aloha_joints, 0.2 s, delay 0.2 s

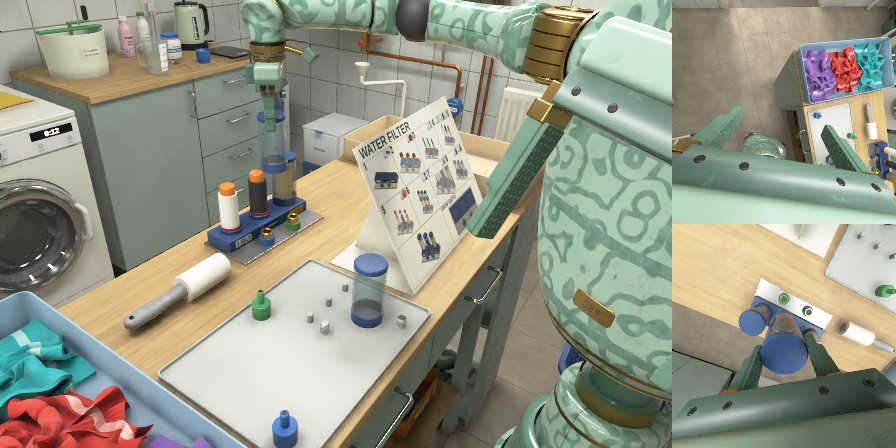R joints 98 84 -93 74 -127 113 -26, 377 -632 261, -2 -1 -100, 37 93 -1, 57. L joints 123 46 -93 113 127 -103 109, 467 176 443, 41 -7 -91, 13 -98 13, 110. Torso joints 419. Base. Camera 670 315 598, -37 -78 -51, -91 41 3
[2.151, 0.799, -1.624, 1.969, 2.221, -1.800, 1.899, 1.00, 1.707, 1.474, -1.620, 1.292, -2.225, 1.966, -0.446, 0.52, 0.419, 0.000, 0.000, 0.000]

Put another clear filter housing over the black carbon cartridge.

[2.150, 0.798, -1.624, 1.967, 2.220, -1.799, 1.898, 1.00, 1.699, 1.439, -1.615, 1.233, -2.206, 1.942, -0.458, 0.44, 0.419, 0.000, 0.000, 0.000]
